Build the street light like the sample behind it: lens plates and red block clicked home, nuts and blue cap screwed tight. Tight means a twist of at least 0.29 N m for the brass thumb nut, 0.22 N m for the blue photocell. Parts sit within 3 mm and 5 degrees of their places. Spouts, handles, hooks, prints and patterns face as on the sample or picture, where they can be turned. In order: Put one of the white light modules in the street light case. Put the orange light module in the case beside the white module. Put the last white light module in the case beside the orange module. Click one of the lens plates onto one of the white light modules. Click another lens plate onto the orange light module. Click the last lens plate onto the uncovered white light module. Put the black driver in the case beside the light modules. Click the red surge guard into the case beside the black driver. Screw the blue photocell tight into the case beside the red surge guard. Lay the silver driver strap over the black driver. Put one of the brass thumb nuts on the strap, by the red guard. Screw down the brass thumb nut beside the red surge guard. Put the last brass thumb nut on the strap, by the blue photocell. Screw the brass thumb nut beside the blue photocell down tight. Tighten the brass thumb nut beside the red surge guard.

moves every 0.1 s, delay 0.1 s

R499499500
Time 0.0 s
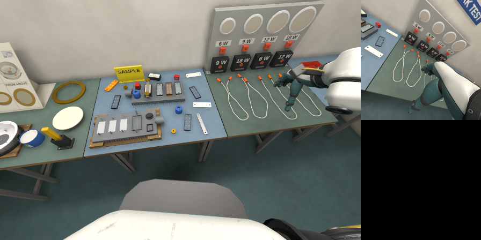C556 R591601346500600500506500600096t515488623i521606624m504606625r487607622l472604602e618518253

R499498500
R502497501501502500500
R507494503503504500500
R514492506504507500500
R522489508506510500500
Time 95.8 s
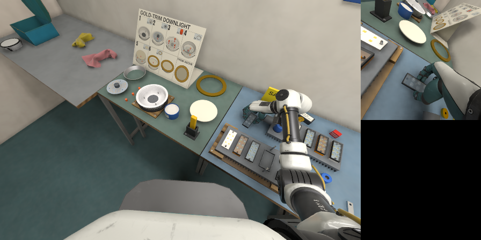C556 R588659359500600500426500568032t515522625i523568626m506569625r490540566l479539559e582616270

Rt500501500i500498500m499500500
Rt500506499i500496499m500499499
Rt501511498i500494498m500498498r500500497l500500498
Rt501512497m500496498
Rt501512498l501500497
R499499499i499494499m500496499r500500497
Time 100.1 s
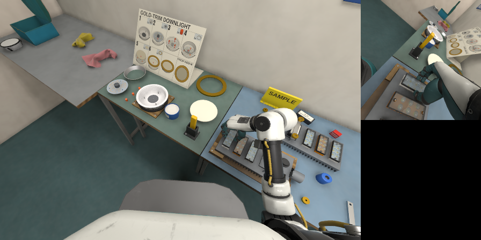C556 R554647328501600499419502558029t515523624i524567626m506568625r490543556l478542551e569630245

R499503500
R499502500
hold
hold
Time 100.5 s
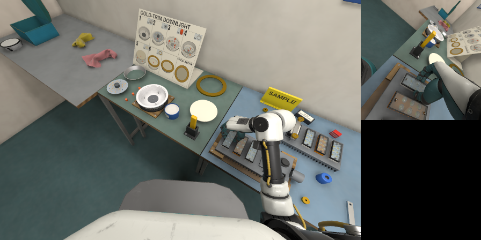C556 R554649328501600499419502558029t515523624i524567626m506568625r490543556l478542551e569630244

hold
R499501500t503521494i498488496m500492497r500500501l500500501
R499503500t504533489i497482494m499486495
R499505500t505538486i497480493m499484494
R499507500t505538485i497480493m499484494
R499510500499500500500r499500499
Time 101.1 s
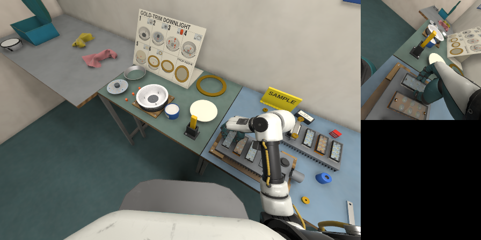C556 R554649328501600499419502558027t516524624i523566625m506567624r490543557l478542551e568630245

R499512500
R500513500t504538485
R500515500
R500517500
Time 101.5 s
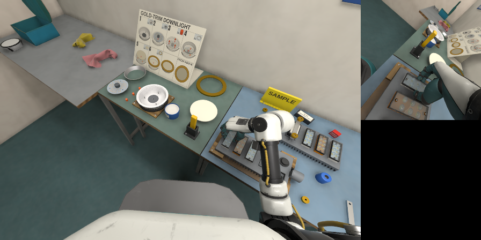C556 R554650329501600500418501558027t515523624i523566625m506566624r489543556l478542551e568630245

R500519500
R500521500
R500500502499500500500
R500499501
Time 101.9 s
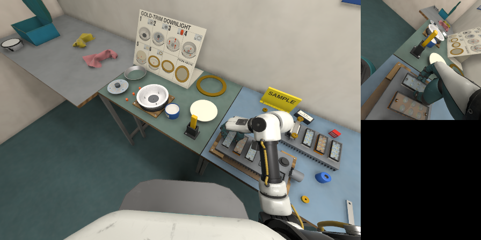C555 R554650329502600499418502558028t515523624i522565625m506566624r489543556l478542551e568630246

hold
hold
hold
hold
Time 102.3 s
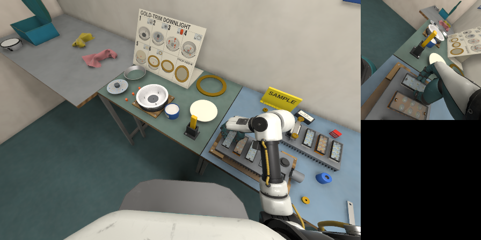C556 R554649328502600499418502558027t516523624i523566625m506566624r489543556l478542551e568630245

R500501500499501501500
R500499500
Rm499484493l500500499
R499500500500500500500t504536486
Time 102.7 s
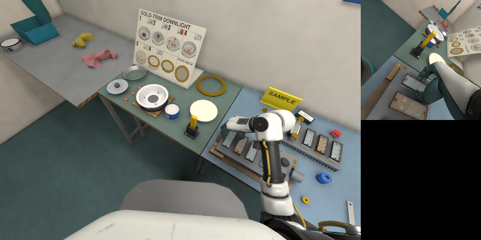C556 R554649328501600498419502558026t515525624i523566625m506566625r489543556l478542551e569630245

Rt503530490i499482494m499486494l501500500
Rt502524492i499485495m500488495r500500501
Rt502519495i499488497m500491497l501499502
Rt501514497i499491498m500494498r500499502
Rt500508499i499494499m500496499r500499503l501499502
R499499500t500506499m500497499r500499503l501499503
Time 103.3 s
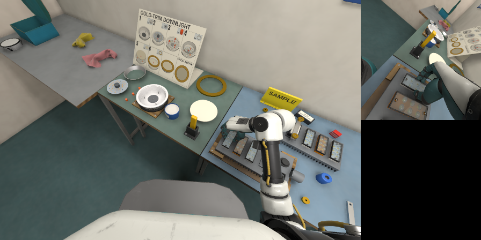C556 R554649328501600498419502558027t515524624i523567626m506567625r490542557l478541552e568630245

R499497500r500499503
R500496500t501506499i500494498r500499503l500499503
hold
hold
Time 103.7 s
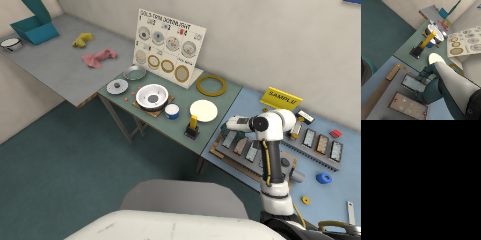C556 R554648328501600498419502558028t515524624i523567626m506567625r490541561l479540555e569630245

Rt500506499i499493498m500495498
hold
Rt500507499i499496499m500498500
Rt500502499i500501500m500502500r500500501l501500501
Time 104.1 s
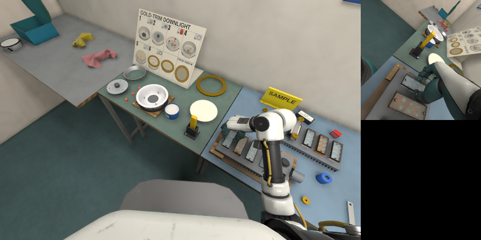C556 R554648328501600498419502558023t515527624i523564625m506565624r490540562l478539556e569630245

Rt500495500i500507501m500507501r500500502l501500502
Rt500491501i500511501m500510501
Rt500491501i500512501r500500502l500500502
R498499500i500507500r500500502
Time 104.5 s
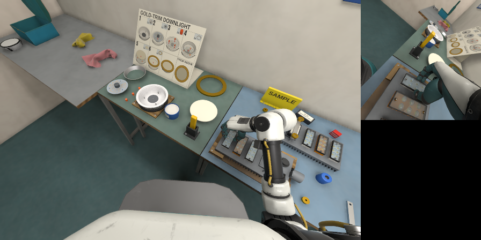C556 R554648328501600498419502558031t515524624i523569625m506571625r490540564l479539558e569630245

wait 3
Ri500499500
hold
hold
R504486502500502500500t500497500i500503500m500504500
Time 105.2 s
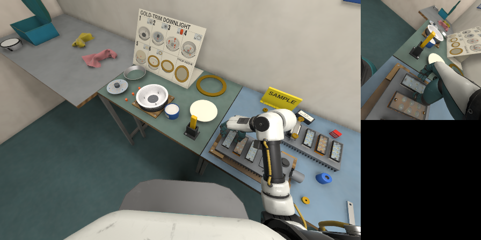C556 R554648328501600498419502558042t515518625i523575625m507575625r490540566l478539559e569630245

R511474504500506500500
R529470510500515500500t500497500i500503500
R544476514500523500500
R556483518500529500500
